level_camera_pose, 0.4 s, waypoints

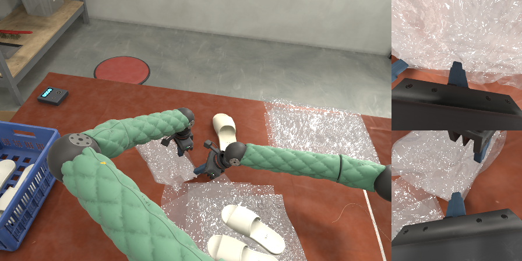R 72 988 722, -63 76 16, 25 0 97, 0. L 0 990 814, -2 100 3, -48 -4 88, 0. Camera 1004, 5 72 69, 100 -7 0
R518747431437576516525500597000 L500748454498600503452496588000

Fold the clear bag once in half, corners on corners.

R518748431437576515525501597000 L495748460492599512457486589000
